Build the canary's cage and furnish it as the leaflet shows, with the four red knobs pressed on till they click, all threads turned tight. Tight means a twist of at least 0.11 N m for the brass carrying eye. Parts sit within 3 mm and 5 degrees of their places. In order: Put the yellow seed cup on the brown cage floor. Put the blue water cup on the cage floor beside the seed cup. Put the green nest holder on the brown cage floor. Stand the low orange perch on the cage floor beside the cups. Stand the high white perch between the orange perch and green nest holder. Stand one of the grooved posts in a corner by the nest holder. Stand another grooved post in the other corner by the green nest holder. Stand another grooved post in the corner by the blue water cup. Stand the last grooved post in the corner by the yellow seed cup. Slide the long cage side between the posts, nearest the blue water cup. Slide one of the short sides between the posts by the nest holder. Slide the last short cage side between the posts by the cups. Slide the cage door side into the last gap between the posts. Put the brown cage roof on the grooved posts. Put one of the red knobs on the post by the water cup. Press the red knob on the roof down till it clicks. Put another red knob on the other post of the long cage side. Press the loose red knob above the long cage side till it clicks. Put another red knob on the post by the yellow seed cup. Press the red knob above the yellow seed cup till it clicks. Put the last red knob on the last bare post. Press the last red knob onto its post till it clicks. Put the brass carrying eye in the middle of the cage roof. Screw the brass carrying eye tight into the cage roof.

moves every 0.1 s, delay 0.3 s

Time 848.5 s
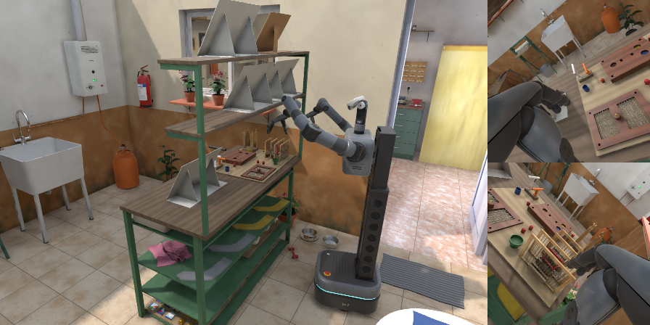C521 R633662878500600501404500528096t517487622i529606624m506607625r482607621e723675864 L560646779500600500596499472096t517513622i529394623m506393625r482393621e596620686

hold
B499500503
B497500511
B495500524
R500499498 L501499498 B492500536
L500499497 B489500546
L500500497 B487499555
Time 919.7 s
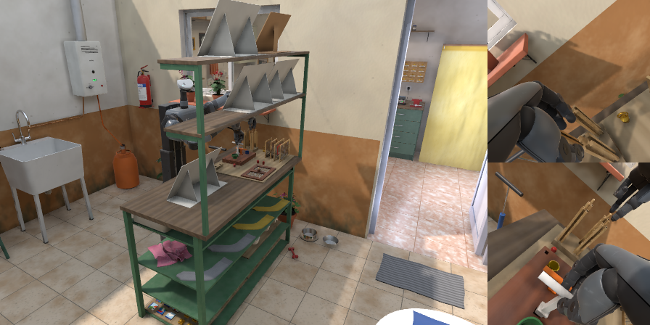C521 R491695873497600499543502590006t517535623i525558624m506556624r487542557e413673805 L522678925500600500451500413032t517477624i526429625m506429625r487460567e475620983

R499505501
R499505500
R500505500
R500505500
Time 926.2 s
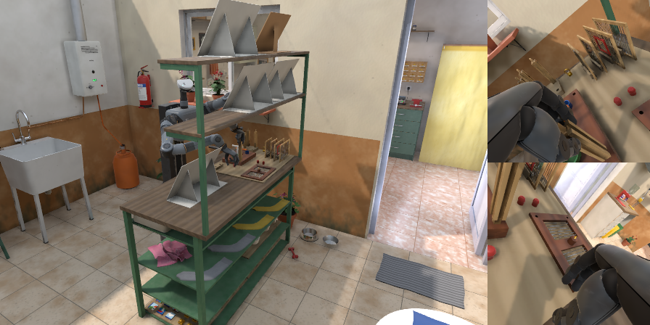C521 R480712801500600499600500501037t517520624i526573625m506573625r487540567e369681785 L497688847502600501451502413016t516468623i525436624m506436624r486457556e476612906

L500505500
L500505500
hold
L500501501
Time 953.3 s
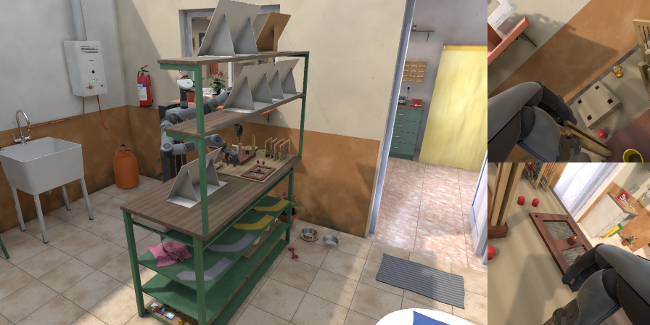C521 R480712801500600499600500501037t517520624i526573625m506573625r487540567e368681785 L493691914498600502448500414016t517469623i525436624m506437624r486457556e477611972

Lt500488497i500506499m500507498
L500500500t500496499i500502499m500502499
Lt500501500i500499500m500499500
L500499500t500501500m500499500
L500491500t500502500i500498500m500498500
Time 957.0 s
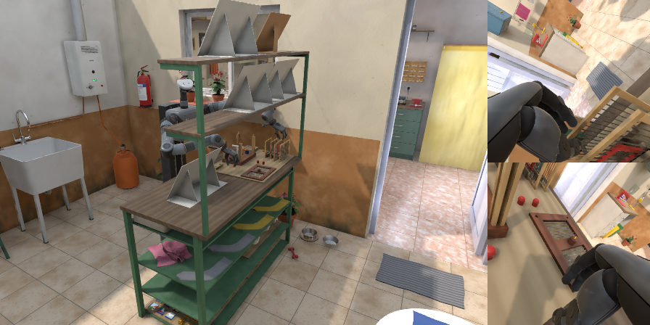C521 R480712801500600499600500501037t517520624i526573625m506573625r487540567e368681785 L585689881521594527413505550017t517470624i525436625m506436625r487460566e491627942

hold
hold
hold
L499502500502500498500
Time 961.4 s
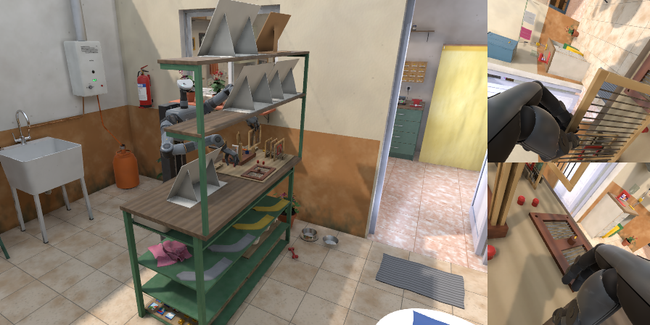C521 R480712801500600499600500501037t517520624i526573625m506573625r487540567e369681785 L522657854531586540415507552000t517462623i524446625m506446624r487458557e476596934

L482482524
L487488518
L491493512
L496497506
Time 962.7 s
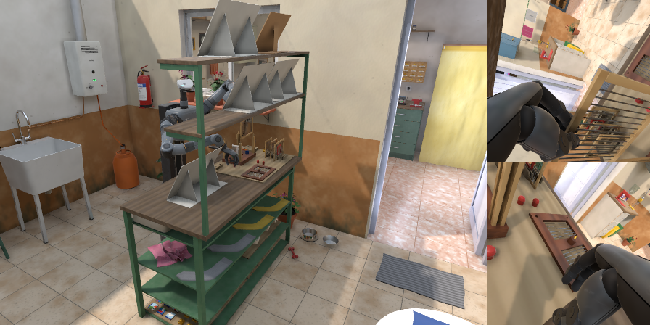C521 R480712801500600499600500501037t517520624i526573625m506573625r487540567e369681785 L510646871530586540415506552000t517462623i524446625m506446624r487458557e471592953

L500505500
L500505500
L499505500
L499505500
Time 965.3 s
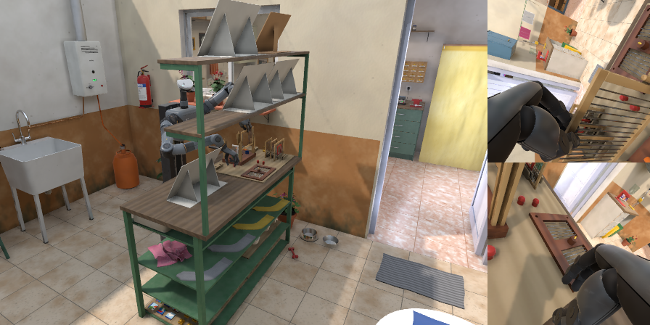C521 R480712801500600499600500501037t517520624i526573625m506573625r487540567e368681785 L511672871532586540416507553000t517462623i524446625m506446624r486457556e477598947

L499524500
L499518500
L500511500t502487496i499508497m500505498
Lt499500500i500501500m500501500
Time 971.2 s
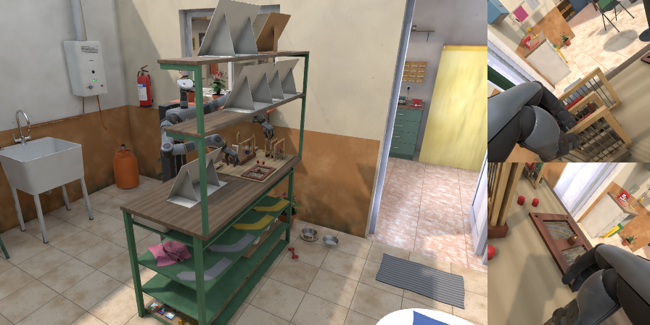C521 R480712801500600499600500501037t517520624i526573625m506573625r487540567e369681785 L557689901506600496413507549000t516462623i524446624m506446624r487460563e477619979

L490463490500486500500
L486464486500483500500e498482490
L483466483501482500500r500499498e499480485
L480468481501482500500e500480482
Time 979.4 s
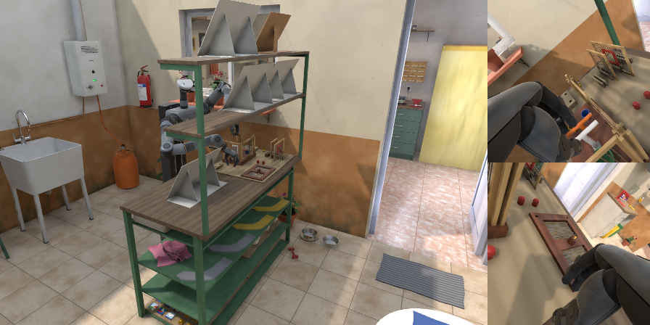C521 R480712801500600499600500501037t517520624i526573625m506573625r487540567e368681785 L491670860506600504432507427017t516470623i525437625m506437625r487460565e465589920

L536505518501519500500
L535509518500518500500e513509532
L535510517500518500500e515515535
L535510517500518499500
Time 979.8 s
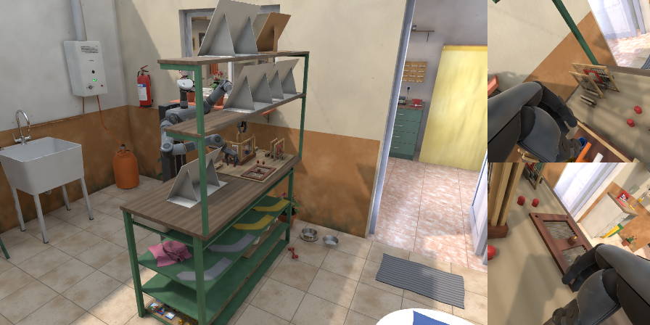C521 R480712801500600499600500501037t517520624i526573625m506573625r487540567e368681785 L507669868506600503414507450017t516470623i525437625m506437625r487460567e469588934

L535511518500519499500
L534511517500519500500e511520535
L535511517500518500500
L536512517499518500500
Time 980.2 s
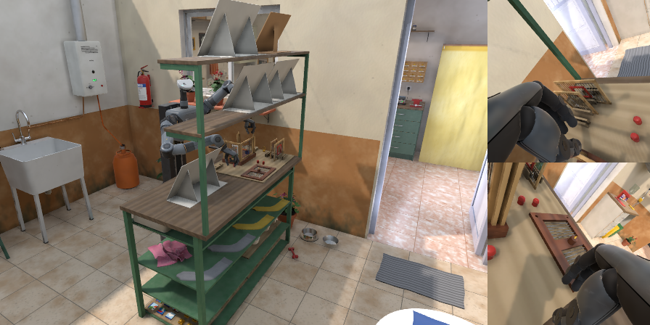C521 R480712801500600499600500501037t517520624i526573625m506573625r487540567e369681785 L523674875507600501403507477017t516470623i525437625m506437625r487460567e474595949

L536512517499518500500
L535511516500518500500
L535511516500519500500
L535511516499519500500
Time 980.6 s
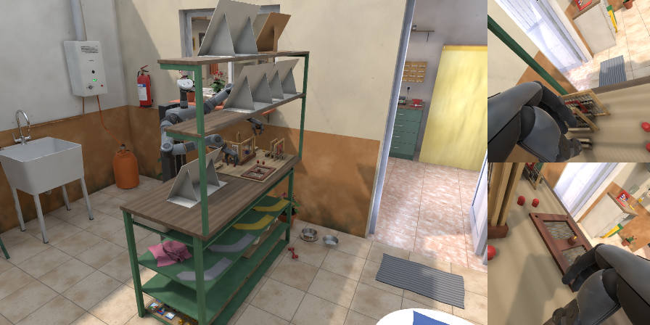C521 R480712801500600499600500501037t517520624i526573625m506573625r487540567e368681785 L536679881506600500400506501017t516470623i525437625m506437625r487460567e478603962

L535511516499518500500
L534511515499517499500
L531510513499514499500
L527509511499511500500
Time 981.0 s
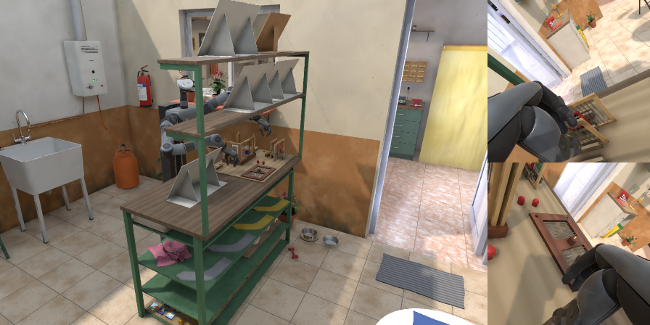C521 R480712801500600499600500501037t517520624i526573625m506573625r487540567e368681785 L552684888505600499405505530017t516470623i525437625m506437625r487460567e480612968

L520507508499507500500
L513506505
L507503502
hold
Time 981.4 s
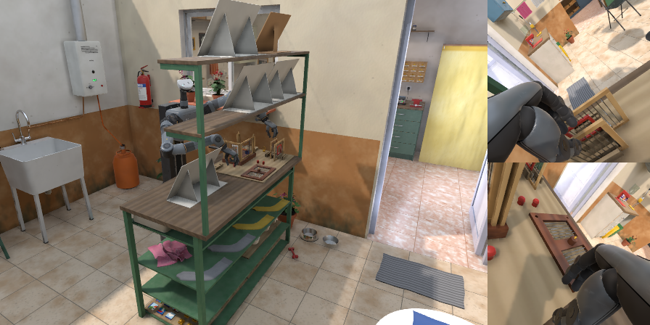C521 R480712801500600499600500501037t517520624i526573625m506573625r487540567e368681785 L565689894505600497412506548017t516470623i525437625m506437625r487460567e483619969

L499500500
hold
L500501501
L500505501
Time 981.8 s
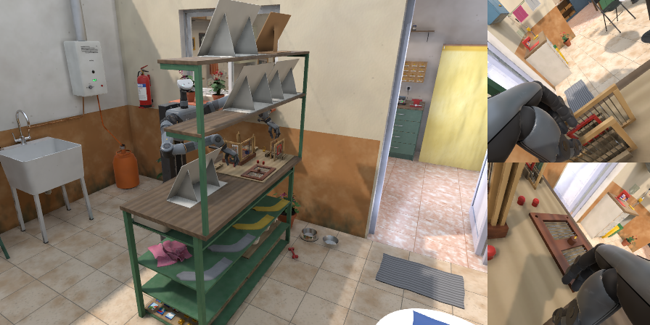C521 R480712801500600499600500501037t517520624i526573625m506573625r487540567e368681785 L567690895505600497413506549017t516470623i525437625m506437625r487460567e483620969

L499509501
L499513501
L500514500t500498500i500503500m500503500
L501512500t500496500i499506500m500505500
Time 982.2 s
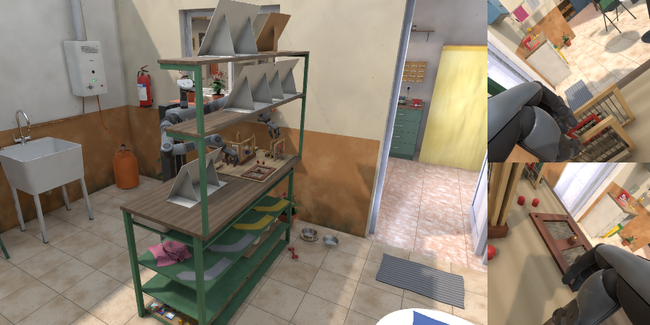C521 R480712801500600499600500501037t517520624i526573625m506573625r487540567e368681785 L567691895505600497413506549017t516470623i525437625m506437625r487460567e483621969

L501509500t500496500m500505500
L500504499t500496500i499506500m500505500
Lt500496500i499506500m500505500
L499500500t500496500i499506500m500505500
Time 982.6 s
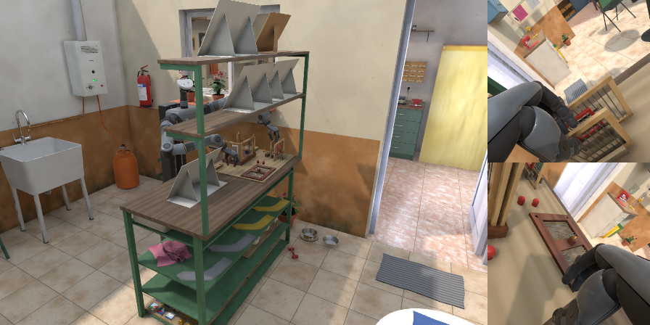C521 R480712801500600499600500501037t517520624i526573625m506573625r487540567e368681785 L567697896505600497413506549011t516467623i525440625m506440625r487460567e484623968

Lt501500500i500502499
Lt502491497i500505498m500504498r500500499
L500499500t503481492i499509495m500507495r500500497
L500492500t503474488i499513494m500510493e498494499
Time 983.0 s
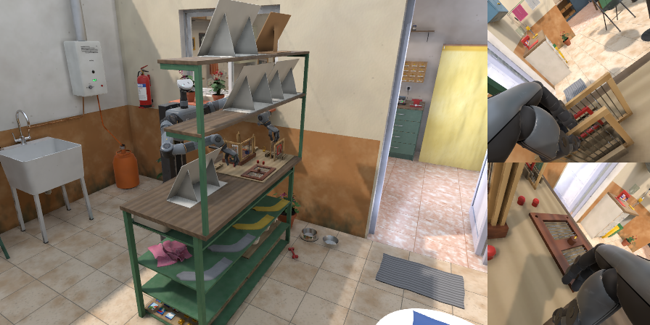C521 R480712801500600499600500501037t517520624i526573625m506573625r487540567e368681785 L567697895505600496413506549003t516465624i524446626m506445625r487460567e484623968

L500482500t503476489m500510494r500500497
L499474500t503477490m500511494r500500497
L498470500500498500500i499514495r500500497
L498469500500494500500m500511495r500500497
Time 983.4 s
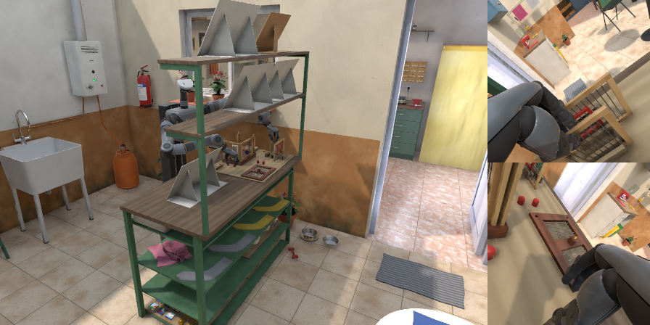C521 R480712801500600499600500501037t517520624i526573625m506573625r487540567e369681785 L568695895505600497413506549000t517463622i524446624m506446624r487460564e484621968

L496471500501490500500
L493472500501486500500i499514494r500499497
L491471500500483500500
L488471500500482500500
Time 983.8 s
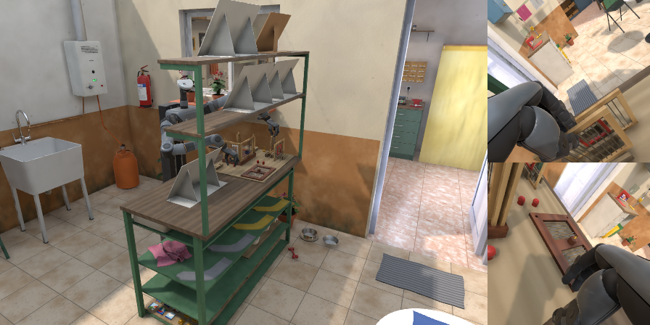C521 R480712802500600499600500501037t517520624i526573625m506573625r487540567e369681785 L567683895506600497410507543000t517463623i524446625m506446624r487460560e481616969

L486472501501482500500r500499498
L484472501501482500500
L483474501500482500500
L481476501500482500500
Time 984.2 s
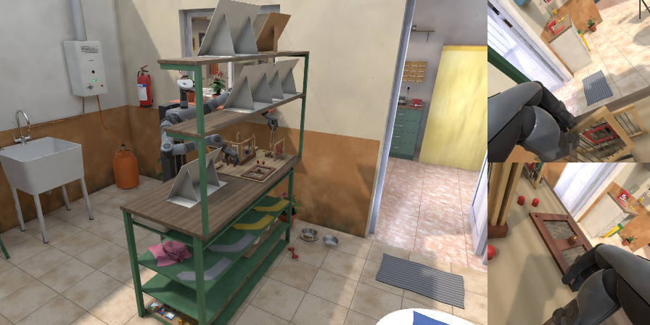C521 R480712801500600499600500501037t517520624i526573625m506573625r487540567e369681785 L562670896507600498402507519000t517463623i524446625m506446624r487459558e478608968

L479477502501481501500
L477479503501481501500
L475481503501482501500
L475483504501482500500
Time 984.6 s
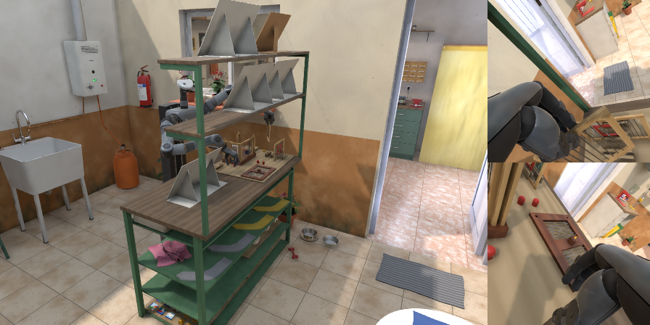C521 R480712801500600499600500501037t517520624i526573625m506573625r487540567e369681785 L554658897507600500401507488000t517463623i524446625m506446624r487458556e475603967

L474484505500482500500
L473485506500482501500
L472485506501482501500
L472487505501482501500
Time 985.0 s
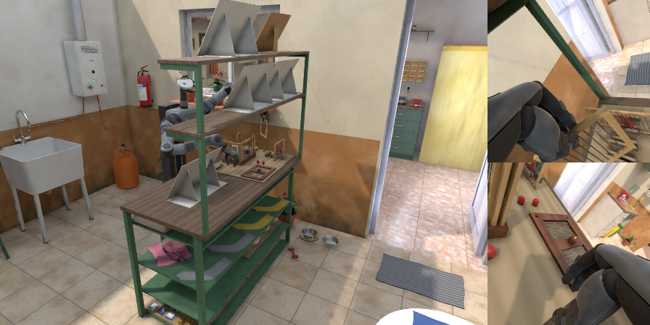C521 R480712801500600499600500501037t517520624i526573625m506573625r487540567e369681785 L544651898507600502407508465000t517463623i524446625m506446624r487458556e472598966

L471490504501482501500
L470493504500482501500
L470496505500482501500e495491494
L470498505501482501500e495491493
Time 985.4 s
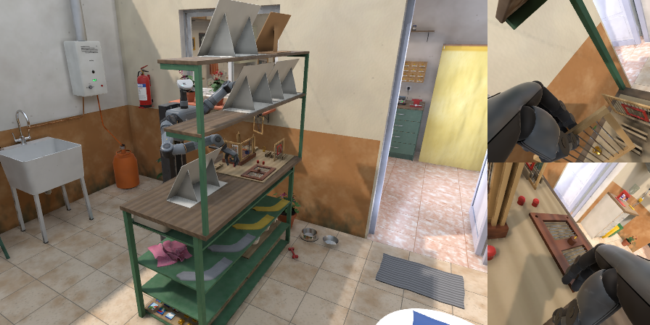C521 R480712801500600499600500501037t517520624i526573625m506573625r487540567e369681785 L532644901506600504420507440000t517463623i524446625m506446624r487458556e469595964

L470499504501483501500e497494494
L473501503500485501500e498496496
L476503502500488501500
L481504502500493501500
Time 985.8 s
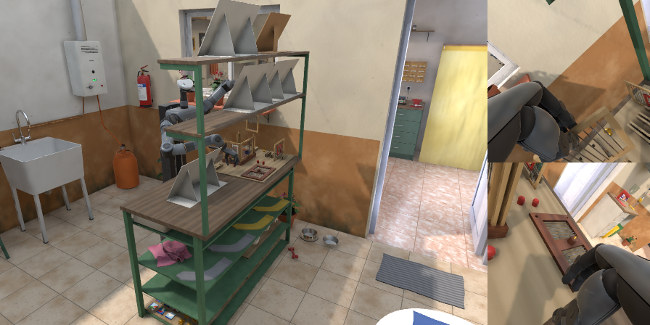C521 R480712801500600499600500501037t517520624i526573625m506573625r487540567e369681785 L519643903505600505439508421000t517463623i524446625m506446624r487458556e467591963

L486503502500497501500
L492502501
hold
hold
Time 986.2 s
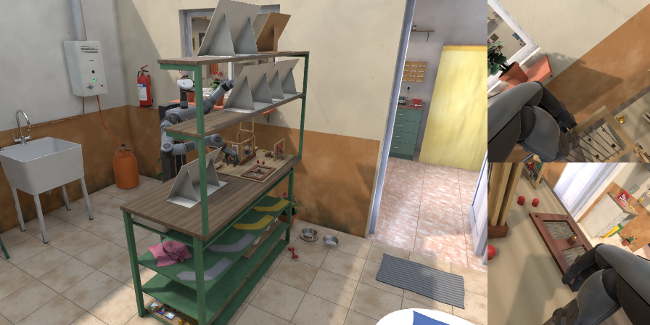C521 R480712801500600499600500501037t517520624i526573625m506573625r487540567e368681785 L510644905504600506451507413000t517463623i524446625m506446624r487458556e467591963

hold
L501500500501500500500
L501500500502500499500
L501500500502500498500
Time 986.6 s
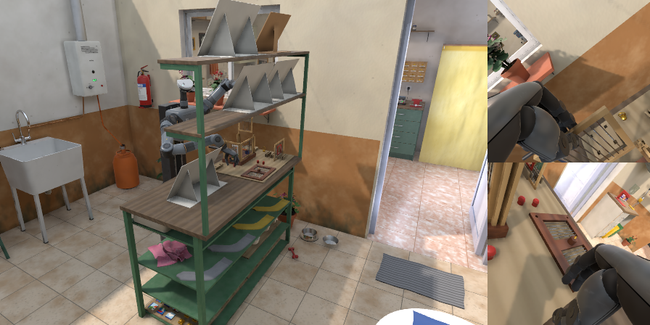C521 R480712801500600499600500501037t517520624i526573625m506573625r487540567e368681785 L508644905504600506452507413000t517463623i524446625m506446624r487458556e467591963

L501500500502501498500
hold
hold
hold
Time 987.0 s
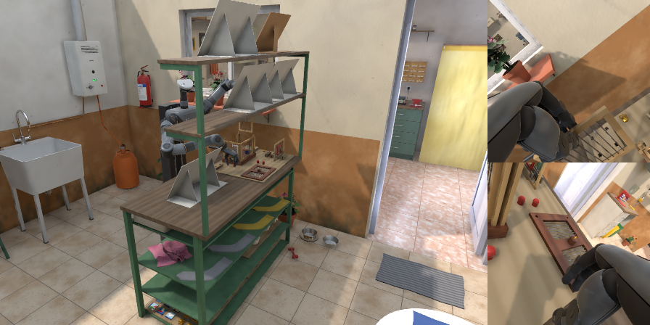C521 R480712801500600499600500501037t517520624i526573625m506573625r487540567e369681785 L509644905506599508452510413000t517463623i524446625m506446624r487458556e467590962

L499502500500500499500
L499504500
L499505500
L500505500
L500505500
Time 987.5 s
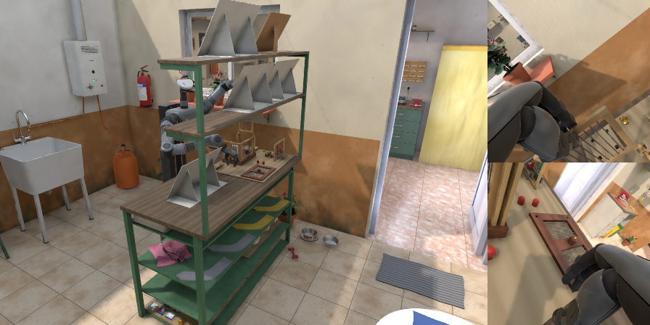C521 R480712801500600499600500501037t517520624i526573625m506573625r487540567e368681785 L509645905507599509451511413000t517463623i524446625m506446624r487458556e467590962

L500505500
L500505500
L500506500
L499506500
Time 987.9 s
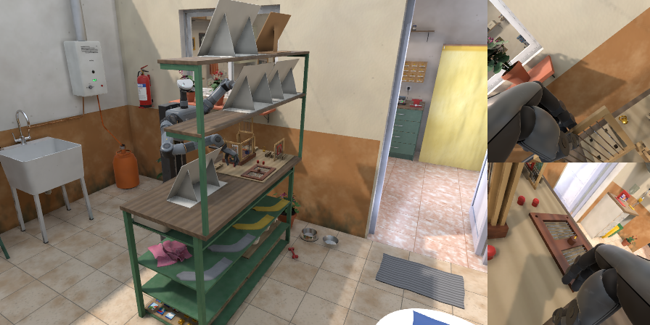C521 R480712801500600499600500501037t517520624i526573625m506573625r487540567e368681785 L509647905507599509451512413000t517463623i524446625m506446624r487458556e467591962

L500505501
L500504501
L500505500
L500505500
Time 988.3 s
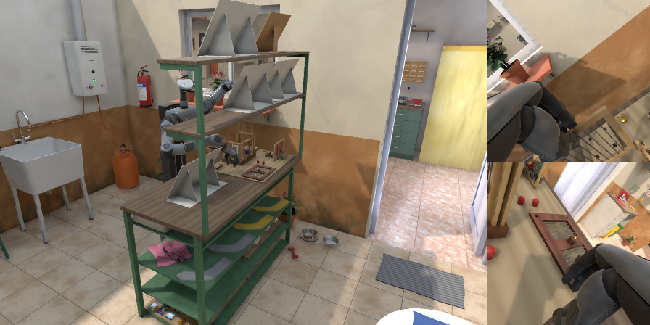C521 R480712801500600499600500501037t517520624i526573625m506573625r487540567e368681785 L509650905507599509451512413000t517463623i524446625m506446624r487458556e468592962

L500505500
L499505500
L499505500
L500503500
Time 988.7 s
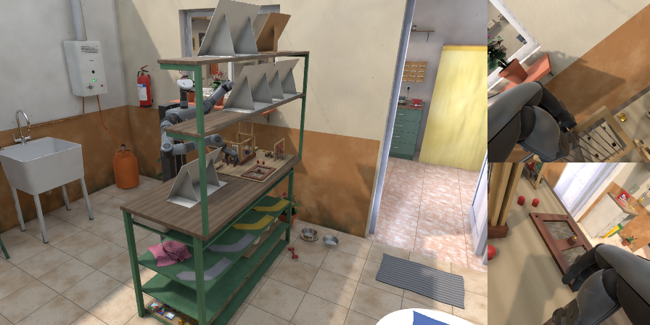C521 R480712801500600499600500501037t517520624i526573625m506573625r487540567e368681785 L509652905507599509451511413000t517463623i524446625m506446624r487458556e469592962

hold
Lt502477491r500499500
hold
L500501500
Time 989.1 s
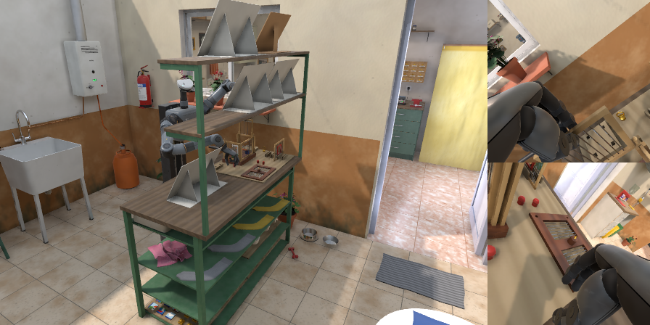C521 R480712801500600499600500501037t517520624i526573625m506573625r487540567e368681785 L509654905507599509451511413000t517463623i524446625m506446624r487458556e469592961

L500507500
L500514500
L500523500
L500530500e505503495
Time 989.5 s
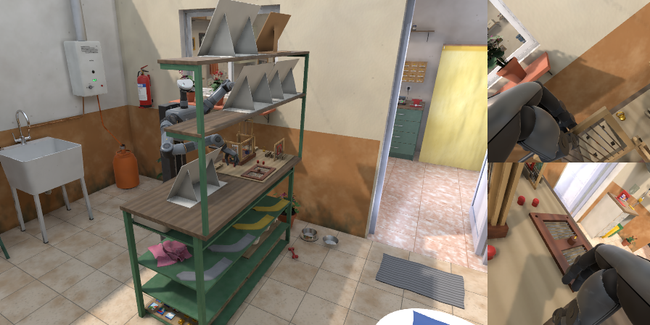C521 R480712801500600499600500501037t517520624i526573625m506573625r487540567e368681785 L509655905507599509451511413000t516463623i524446625m506446624r486457556e469593961

L500533500499500499500
L499533500
L499534500
L500534500
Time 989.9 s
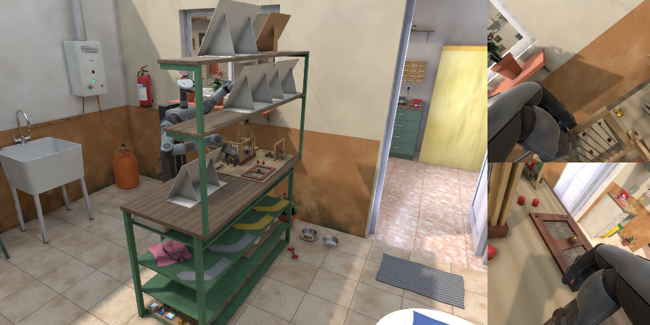C521 R480712801500600499600500501037t517520624i526573625m506573625r487540567e368681785 L509667905508599509451511413000t516463623i524446625m506446624r486457556e472595959

L500531500
L500527500
L500521501
L499514501t503483494i499511496m500508496e502502494
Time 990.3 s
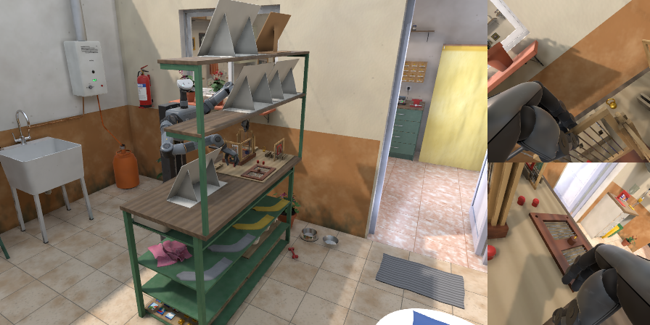C521 R480712801500600499600500501037t517520624i526573625m506573625r487540567e368681785 L509681905508599509451511413000t516463623i524446625m506446624r486457556e476599955

L499506500t501494499i500504499m500503499
Lt500501500i500499500m500499500
Li500499500
L501499500t500501499i500498499m500498499
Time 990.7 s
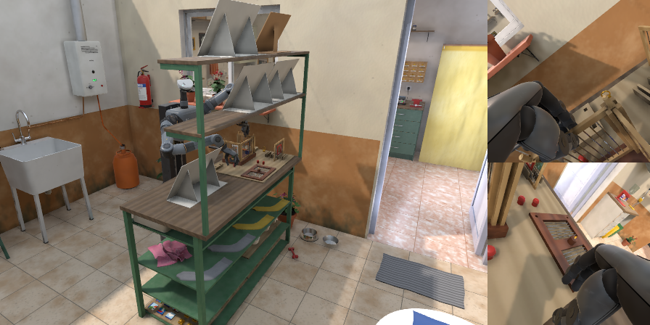C521 R480712801500600499600500501037t517520624i526573625m506573625r487540567e369681785 L509689905508599509451511413001t516463623i524446625m506446625r486457556e478600953

L500492500t500502500i500498500m500498500
L500483500500501500500t500505500i501492500m500493500r500501502
L501476500500503501500t500506500i501492500m500493500r500501505
L503473499501505501500t500504500r500501505
